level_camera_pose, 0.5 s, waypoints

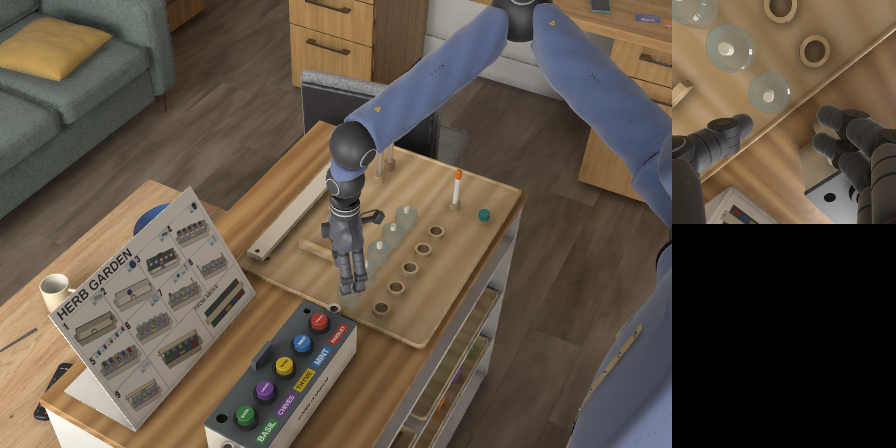R 22 1292 1225, 0 100 -1, 28 -1 -96, 60, tips 0 -42 177, 15 41 178, -15 41 178. Base. Camera 1407, 0 68 73, 100 0 0
R505823556500600499528499404060t500500500i500500500m500500500 B500500500

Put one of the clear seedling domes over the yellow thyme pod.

R508828563500600500527500404060
